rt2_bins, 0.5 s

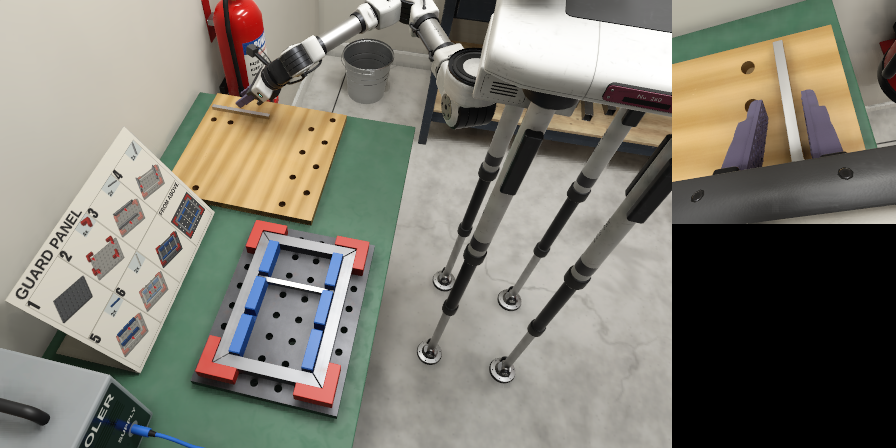R 840 -12 79, 73 4 -68, 6 -100 0, 31. Base. Camera 280 952 999, 16 -55 -82, -96 -29 0

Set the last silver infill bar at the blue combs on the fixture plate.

0 131 129 118 126 127 128 184 128 128 128
